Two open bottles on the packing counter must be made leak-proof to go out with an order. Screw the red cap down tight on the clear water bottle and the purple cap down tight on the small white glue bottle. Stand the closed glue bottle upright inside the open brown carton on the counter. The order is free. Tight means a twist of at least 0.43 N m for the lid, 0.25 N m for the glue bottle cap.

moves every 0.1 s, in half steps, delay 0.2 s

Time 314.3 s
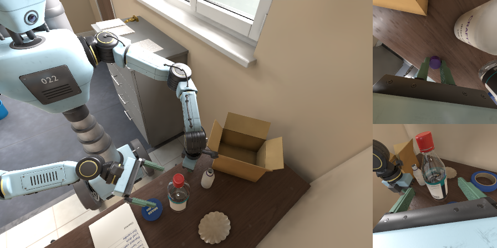C550 R484644302591539489488500401110e362613290 L514679337500600500464500407026e496608407

L492436494500446500500
L491418491500428500500
L493416490500418500500
L498414486500414500500e505464489
L501414483500414500500
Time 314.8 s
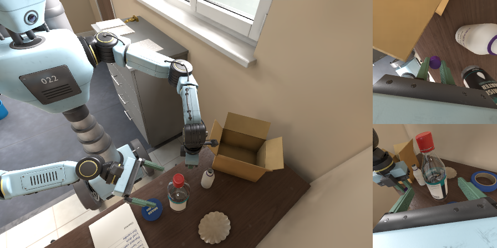C550 R484644302591539489488500401110e362613290 L512663335500600499514499401026e497603408

L513416477500412500500
L524424471500412500500
L541440464501412498500
L555458457501414498500
L554478459500426500500
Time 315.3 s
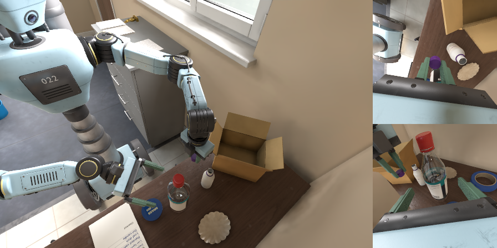C550 R484644302591539489488500401110e362613290 L516643329500600499577500436026e497596402

L549494465501438498500
L545504470499446497500
L531520479499458497500
L516530490501474498500
L508522497501488498500
